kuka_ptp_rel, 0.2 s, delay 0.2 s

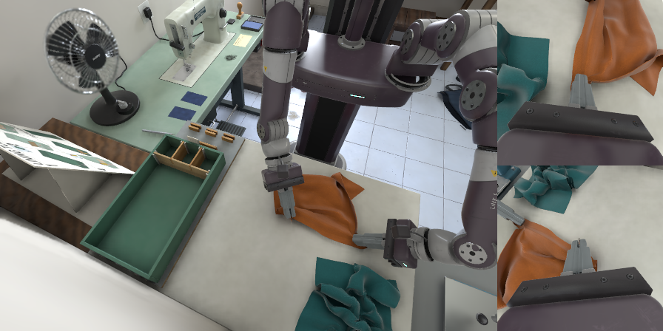R joints -13 31 36 91 -41 -29 -161, 554 -6 46, 58 45 -68, 62 -79 0, 2. L joints 17 56 27 53 -134 -68 -132, 548 182 20, 1 -69 -72, -100 -2 1, 0. Torso joints 691. Base. Camera 814 15 657, -49 -25 -84, -39 92 -4

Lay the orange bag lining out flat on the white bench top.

R: PTP_REL {A1 0.01, A2 0.05, A3 -0.03, A4 -0.03, A5 -0.04, A6 0.01, A7 0.04}
R: GRIP(3.8)
L: PTP_REL {A1 -0.01, A2 0.05, A3 -0.02, A4 -0.06, A5 -0.01, A6 -0.02, A7 0.03}
L: GRIP(3.0)
